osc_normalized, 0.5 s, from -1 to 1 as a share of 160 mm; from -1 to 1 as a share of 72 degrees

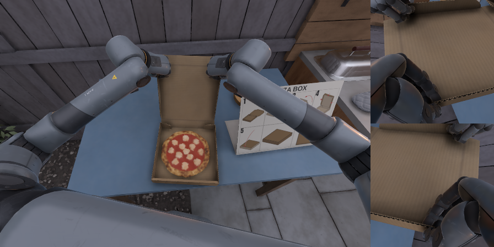R 645 -16 1075, 57 -21 -80, 24 97 -7, 0, tips 15 37 122, 24 50 121, 6 54 122, -14 43 56. L 609 223 1073, 50 34 -80, -47 88 8, 0, tips 16 -38 122, 24 -51 122, 6 -56 123, -14 -43 57. Base. Head 12 56. Camera 120 14 1504, 55 11 -83, 20 -98 0

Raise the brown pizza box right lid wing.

[0.091, 0.034, 0.001, 0.000, 0.000, 0.000, 1.00, 0.000, 0.000, 0.000, 0.000, 0.000, 0.000, 0.000, 0.000, 0.000, 0.000, 0.000, 0.000, 0.086, 0.032, 0.002, 0.000, 0.000, 0.000, 1.00, 0.000, 0.000, 0.000, 0.000, 0.000, 0.000, 0.000, 0.004, -0.007, 0.000, 0.000, 0.000, 0.000, 0.000, 0.000, 0.000, 0.000]
